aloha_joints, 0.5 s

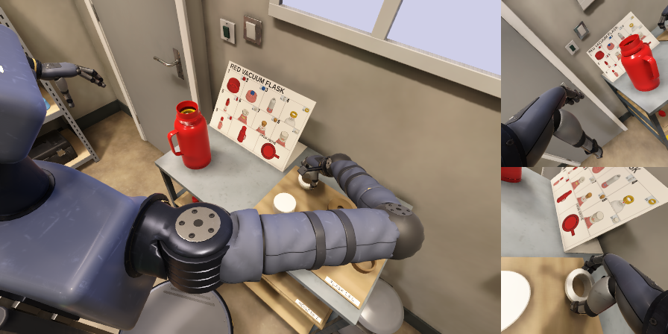R joints 76 72 -106 85 101 -25 -19, 545 -428 62, 0 0 -100, 92 40 0, 65, tips 16 7 125, 24 87 125, 6 88 125, -10 41 57, -21 41 52. L joints 22 59 3 106 83 -73 -18, 530 361 291, 21 -15 -97, -79 55 -26, 96, tips 15 12 123, 21 -106 124, 4 -106 125, -13 -107 122, -28 -104 102. Torso joints 792. Camera -62 -322 817, 62 12 -78, 23 -97 3
[0.382, 1.033, 0.059, 1.856, 1.447, -1.272, -0.312, 1.00, 0.015, 0.012, 0.123, 0.021, -0.106, 0.124, 0.004, -0.106, 0.125, -0.013, -0.107, 0.122, -0.028, -0.104, 0.102, 1.333, 1.249, -1.844, 1.482, 1.764, -0.439, -0.336, 0.68, 0.016, 0.007, 0.125, 0.024, 0.087, 0.125, 0.006, 0.088, 0.125, -0.010, 0.041, 0.057, -0.021, 0.041, 0.052, 0.792]

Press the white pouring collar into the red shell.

[0.381, 1.033, 0.060, 1.856, 1.447, -1.272, -0.312, 1.00, 0.015, 0.012, 0.123, 0.021, -0.106, 0.124, 0.004, -0.106, 0.125, -0.013, -0.107, 0.122, -0.028, -0.104, 0.102, 1.550, 1.242, -1.871, 1.743, 1.407, -0.617, 0.162, 0.53, 0.017, 0.043, 0.118, 0.022, 0.070, 0.124, 0.006, 0.069, 0.121, -0.010, 0.042, 0.056, -0.021, 0.041, 0.051, 0.792]
